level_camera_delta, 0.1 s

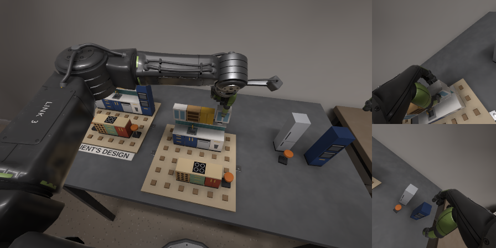R 468 277 270, -1 100 1, 21 -1 98, 74, tips 15 3 124, 24 91 125, 6 91 125, -10 40 66, -21 39 60. L 131 375 415, 0 100 0, -19 0 -98, 25, tips 15 -27 124, 24 -67 125, 6 -67 125, -10 -42 56, -22 -41 51. Base. Head 12 47. Camera 575, 0 73 68, 100 0 0

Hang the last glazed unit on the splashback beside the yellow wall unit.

R500500500500500500501t500499500i500501500m500500500r500500500l500500500 L499501500500501500485t502484496i499509498m499508498r500500500l500500500 B500500500
